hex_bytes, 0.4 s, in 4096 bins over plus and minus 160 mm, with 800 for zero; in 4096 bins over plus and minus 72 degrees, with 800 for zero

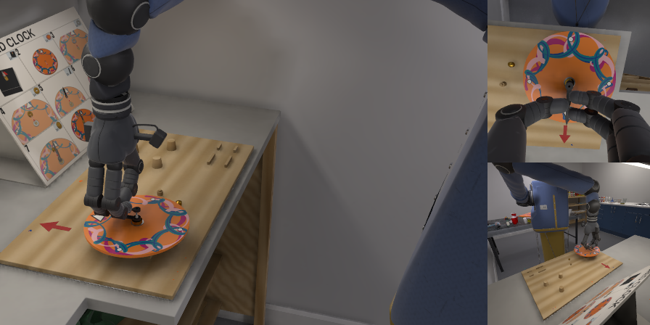R -195 548 817, 0 100 -1, -25 0 -97, 0, tips 0 -12 159, 15 10 160, -15 9 160. Base. Camera 631, 2 49 87, 100 -3 0

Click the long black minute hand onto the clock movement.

7FE80586E7FF800808FFE800800800800800800800800800800800800
